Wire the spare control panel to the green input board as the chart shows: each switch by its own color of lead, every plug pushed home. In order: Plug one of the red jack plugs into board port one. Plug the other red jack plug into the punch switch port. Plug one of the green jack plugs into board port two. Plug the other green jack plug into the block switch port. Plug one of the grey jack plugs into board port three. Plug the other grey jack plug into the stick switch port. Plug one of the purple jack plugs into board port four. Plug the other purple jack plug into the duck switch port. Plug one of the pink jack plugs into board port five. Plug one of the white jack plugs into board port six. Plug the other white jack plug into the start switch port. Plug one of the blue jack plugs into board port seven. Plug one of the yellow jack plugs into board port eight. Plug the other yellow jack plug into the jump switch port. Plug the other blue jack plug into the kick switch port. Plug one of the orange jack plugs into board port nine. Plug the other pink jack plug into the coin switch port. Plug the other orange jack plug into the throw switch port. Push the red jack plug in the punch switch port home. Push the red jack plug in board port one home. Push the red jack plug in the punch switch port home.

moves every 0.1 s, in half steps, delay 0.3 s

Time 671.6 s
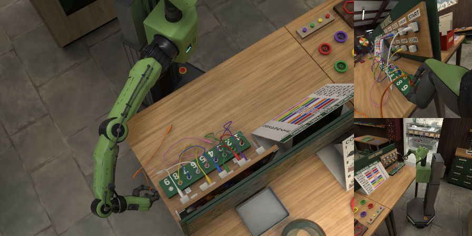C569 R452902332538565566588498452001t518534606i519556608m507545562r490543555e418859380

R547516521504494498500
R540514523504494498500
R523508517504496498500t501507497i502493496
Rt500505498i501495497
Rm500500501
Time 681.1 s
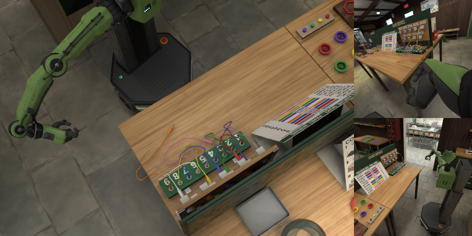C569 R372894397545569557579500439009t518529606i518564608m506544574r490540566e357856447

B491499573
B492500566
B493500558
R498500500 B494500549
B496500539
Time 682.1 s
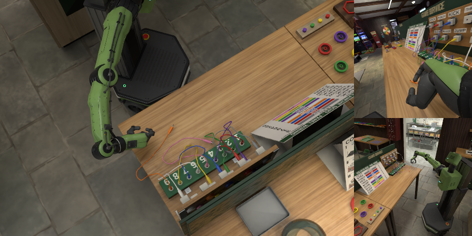C569 R443894394514569571598500481009t518529606i518564608m506544574r490540566e408856433

hold
R526520496479490491500
R554538493461478484500
R574536493453472483500
R582524495453472483500
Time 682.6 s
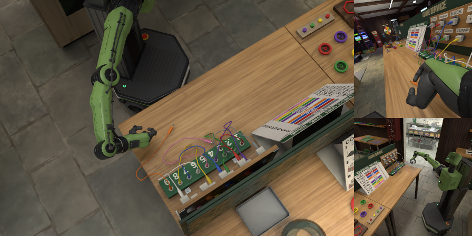C569 R443894394514569571598500481009t518529606i518564608m506544574r490540566e408856433

R584520495453472481500
R582520497451472481500e520476501
R576522497451474481500
R572522501451474481500
R570522503453474483500
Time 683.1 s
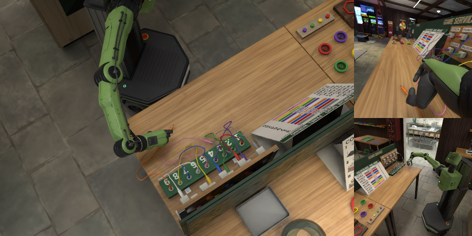C569 R461903392512590542598483509009t518529606i518564608m506544574r490540566e412852433

R572516503451472483500
R568514504451472483500
R563514506451474483500
R554516503453476485500
R542516497455478487500
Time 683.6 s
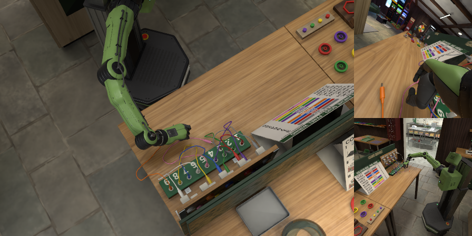C569 R481909390521598504588480542009t518529606i518564608m506544574r490540566e417845433

R524512496471486492500
hold
R500500500498500498500
hold
hold
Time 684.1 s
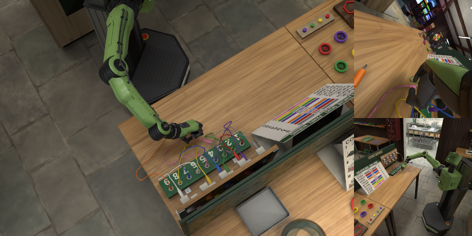C569 R494913389534590473576492565009t518529606i518564608m506544574r490540566e418843434

R500520504496500502500
R502540506490500507500
R502544504490502507500
R500536502492504503500
R498526500494504500500
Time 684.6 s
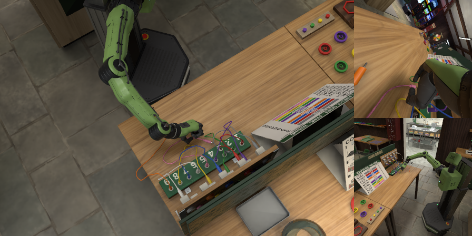C569 R494916389533589470575494565009t518529606i518564608m506544574r490540566e419843434

R498518500494504500500
R500510500
R500508502
Rt500501500
hold
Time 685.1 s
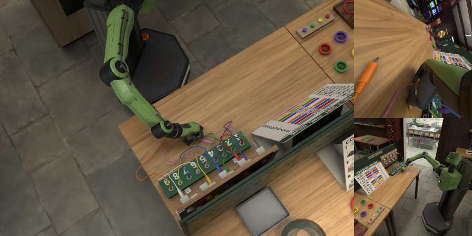C569 R495922389530588464577500564009t518529606i518564608m506544574r490540566e419844434

hold
Rt500505501i500496501
hold
hold
Rt500502500i500495500
R498508498
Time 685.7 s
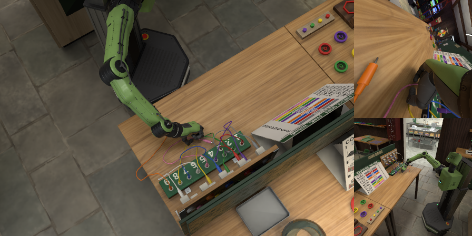C569 R495923389530588463578500563007t517531606i518563607m506544574r490540566e419844434

Rt500501500i500496501
Rt500502500i500496501
R498504498i500496501
R496500498504498500500t501502500i501496501
R496494500506496500500t501503500i501496500
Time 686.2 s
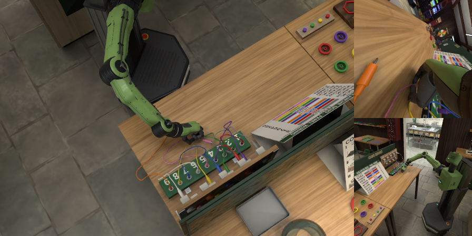C569 R495923390530588463578500563000t517536606i518558607m506544574r490540566e419844434

R494488506508494499500i500495500
R489484515512490497500t500504500i500495499
R482486525518486497500t500504500i501495499
R472492534522484497500t500505500i501495498
R469498540524482498500t500501498i501498498
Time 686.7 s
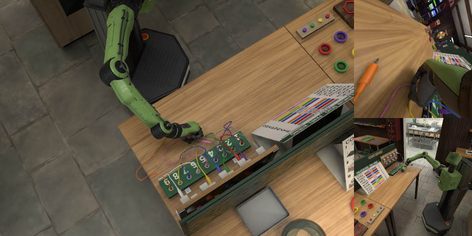C569 R494921390532589468575497566000t518539607i519553609m506544574r490540566e418845434

R467500544524482498500t501509494i502491493m500500498r500500498
R471500542522484499500t502517488i503484487m500500497r500500497
R472500536520486501500t503522485i505480484m500500497r500500497
R478498527516488501500m500500497r500500497
R485500521510492501500m500500497r500500497
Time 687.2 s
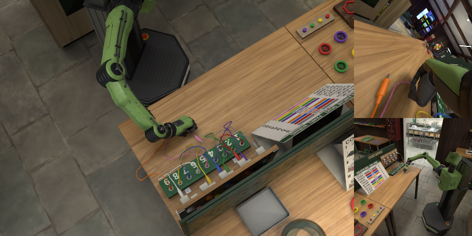C569 R488920400537592490565482574000t518540607i519552609m506544574r490540566e414848433

R493500512506496500500m500500497r500500497
R496500506m500500497r500500497
Rm500500497r500501497
Rm500500497
Rm500500497r500501498
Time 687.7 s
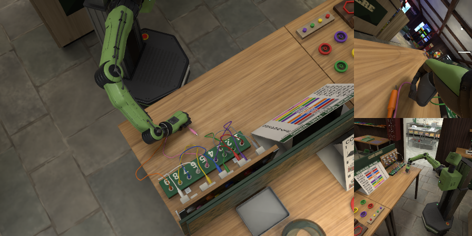C569 R483920407538593504558473576000t518541607i519552609m506544569r490540560e412850433

Rm500500497r500501499
Rm500501498r500501499
Rr500501499
Rr500501499
Rt502518487i504482486m500500501r500501500
